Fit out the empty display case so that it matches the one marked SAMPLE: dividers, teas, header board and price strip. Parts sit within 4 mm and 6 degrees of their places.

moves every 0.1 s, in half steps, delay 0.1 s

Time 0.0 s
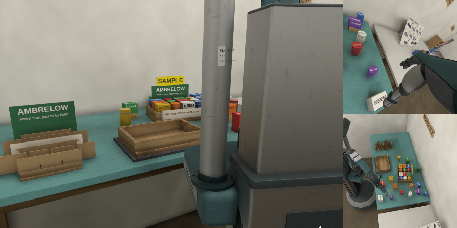C514 R611526519499600500546500589096t515488623i521606624m504606625e563455414

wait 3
R500502500e501492502
Re501486502
Re503480505
Re503478505
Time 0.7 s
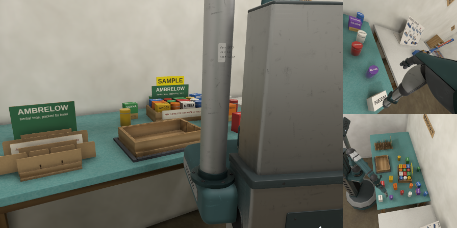C514 R611527519499600500546500589096t515488623i521606624m504606625e563453415

Re503476505
Re504474507
Re504470509
Re505466510
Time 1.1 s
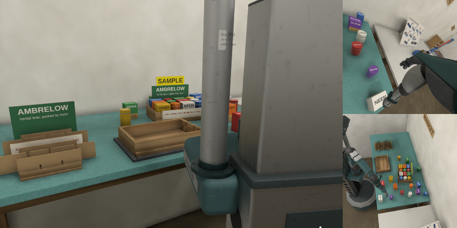C514 R611526519499600500546500589096t515488623i521606624m504606625e564448416

Re507464512
R500502500e506462514
Re508460515
Re508460517
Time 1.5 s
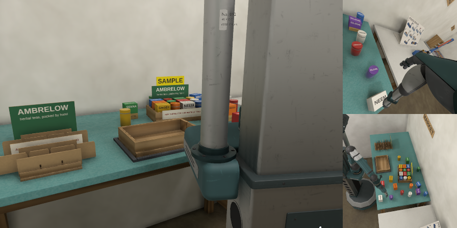C514 R611527519499600500546500589096t515488623i521606624m504606625e565441418

Re509460517
Re509462517
Re509462517
Re509464519
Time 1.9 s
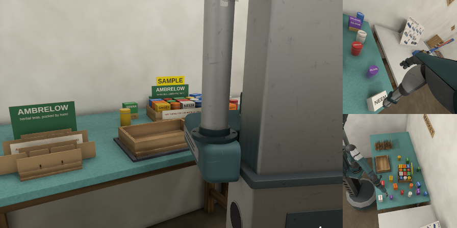C514 R611527519499600500546500589096t515488623i521606624m504606625e567432422

Re511464520
Re510464522
Re510464522
Re512466522
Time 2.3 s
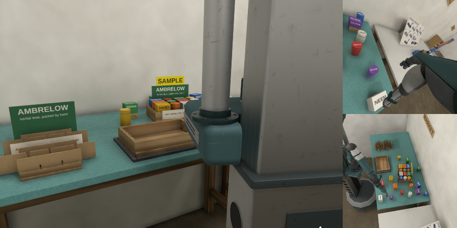C514 R611527519499600500546500589096t515488623i521606624m504606625e569425426

Re512466522
Re512466524
R500498500e512466524
Re514468525
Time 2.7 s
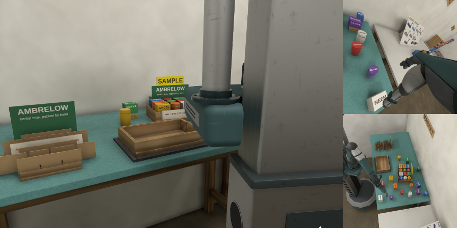C514 R611527519499600500546500589096t515488623i521606624m504606625e571418431

Re512472522
Re509478519
Re508484515
R500498500e505486512
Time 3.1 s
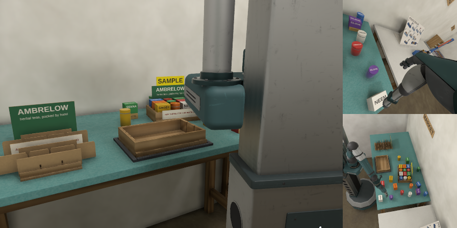C514 R611527519499600500546500589096t515488623i521606624m504606625e574412436

Re504488509
hold
hold
Re501496502
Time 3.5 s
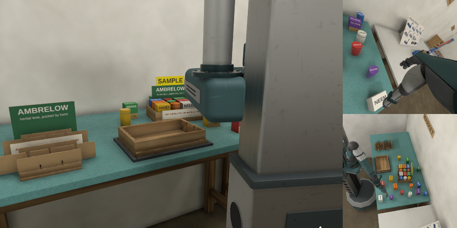C514 R611527519499600500546500589096t515488623i521606624m504606625e575409438

hold
hold
hold
hold
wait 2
